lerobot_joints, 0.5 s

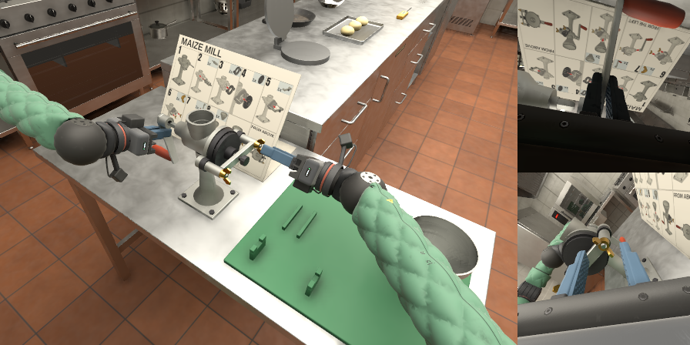R joints 92 67 -98 107 6 45 -62, 746 -226 190, 9 100 1, 79 -7 -61, 42. L joints 91 41 -91 135 -157 88 90, 709 53 156, 91 -8 -40, 8 100 0, 8. Torso joints 497. Base. Camera 268 -444 620, 65 33 -69, 49 -87 4
{"right_j1.pos": 92.2, "right_j2.pos": 66.7, "right_j3.pos": -98.2, "right_j4.pos": 107.2, "right_j5.pos": 5.5, "right_j6.pos": 44.9, "right_j7.pos": -61.7, "right_grip.pos": 38, "left_j1.pos": 91.0, "left_j2.pos": 41.3, "left_j3.pos": -91.2, "left_j4.pos": 134.5, "left_j5.pos": -156.6, "left_j6.pos": 88.1, "left_j7.pos": 90.4, "left_grip.pos": 7, "t1.pos": 496.6, "forward.pos": 0.0, "left.pos": 0.0, "turn_left.pos": 0.0}

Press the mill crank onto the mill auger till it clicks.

{"right_j1.pos": 93.4, "right_j2.pos": 66.8, "right_j3.pos": -98.5, "right_j4.pos": 107.3, "right_j5.pos": 5.6, "right_j6.pos": 44.8, "right_j7.pos": -60.8, "right_grip.pos": 38, "left_j1.pos": 92.7, "left_j2.pos": 38.4, "left_j3.pos": -91.4, "left_j4.pos": 133.7, "left_j5.pos": -155.2, "left_j6.pos": 89.9, "left_j7.pos": 91.4, "left_grip.pos": 0, "t1.pos": 485.2, "forward.pos": 0.0, "left.pos": 0.0, "turn_left.pos": 0.0}
